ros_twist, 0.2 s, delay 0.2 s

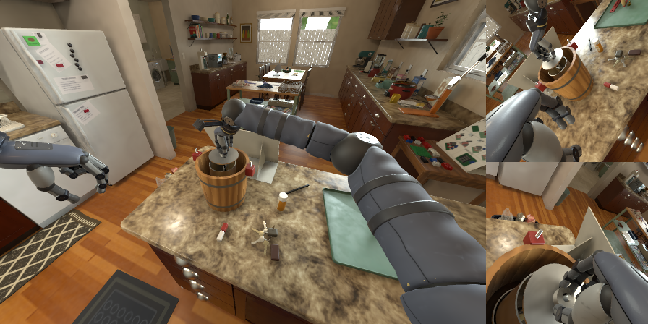R 677 3 1151, 1 0 -100, 95 30 1, 22, tips 15 28 124, 21 64 125, 4 66 125, -12 59 122, -27 61 110. L 419 300 1244, 0 0 -100, -62 78 0, 30, tips 15 -24 124, 24 -69 125, 6 -69 125, -10 -40 66, -21 -39 59. Base. Camera 136 -11 1512, 79 -10 -61, -12 -99 0

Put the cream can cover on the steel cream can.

right_twist: {linear: {x: 0.003, y: 0.007, z: -0.055}, angular: {x: 0.00, y: 0.00, z: 0.00}}
right_gripper: {position: 0.007}
right_thumb: {thumb_x: 0.000, thumb_y: 0.000, thumb_z: 0.000}
right_index: {index_x: 0.000, index_y: 0.000, index_z: 0.000}
right_middle: {middle_x: 0.000, middle_y: 0.000, middle_z: 0.000}
right_ring: {ring_x: 0.000, ring_y: 0.000, ring_z: 0.000}
right_little: {little_x: 0.000, little_y: 0.000, little_z: 0.000}
left_twist: {linear: {x: 0.000, y: 0.000, z: 0.000}, angular: {x: 0.00, y: 0.00, z: 0.00}}
left_gripper: {position: 0.029}
left_thumb: {thumb_x: 0.000, thumb_y: 0.000, thumb_z: 0.000}
left_index: {index_x: 0.000, index_y: 0.000, index_z: 0.000}
left_middle: {middle_x: 0.000, middle_y: 0.000, middle_z: 0.000}
left_ring: {ring_x: 0.000, ring_y: 0.000, ring_z: 0.000}
left_little: {little_x: 0.000, little_y: 0.000, little_z: 0.000}
cmd_vel: {linear: {x: 0.000, y: 0.000}, angular: {z: 0.00}}
